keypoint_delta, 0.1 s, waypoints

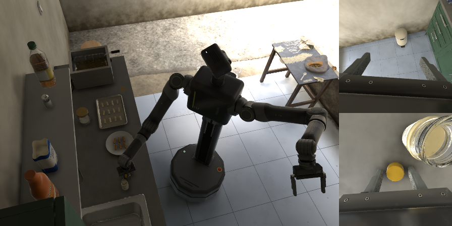R -226 1763 785, 0 100 0, -90 0 -43, 56. L 655 1194 466, 18 73 -66, -98 20 -5, 110. Camera 1779, 2 80 60, 100 -3 0

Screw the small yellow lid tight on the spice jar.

R500500499464500485536500519 L499500501501500499501500499
